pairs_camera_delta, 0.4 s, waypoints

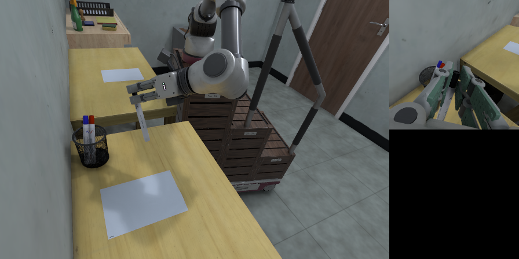R -155 -99 581, -88 10 47, 43 -28 86, 15. Camera 1287, 12 -78 -62

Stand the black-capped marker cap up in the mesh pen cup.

position x=-83 y=-29 z=-31 rotation rx=+15.6 ry=-20.1 rz=+10.5 grip=-15
